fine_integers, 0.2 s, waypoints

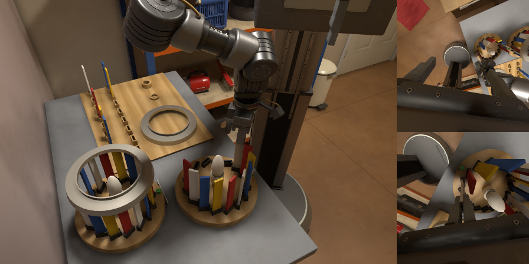R 342 -181 176, 0 0 -100, 99 -17 0, 5. L 457 -1 546, 0 0 -100, 0 -100 0, 110. Base. Camera 954 -222 759, -72 -10 -68, -14 99 0
34233,-18118,17612,24009,20223,-38,502,45715,-92,54587,-31406,-18,-3,11000,0,0,0

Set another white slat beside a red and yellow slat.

34263,-18228,17097,24006,20224,-36,0,45728,-118,54586,-31405,-21,-4,11000,-3,-3,-4
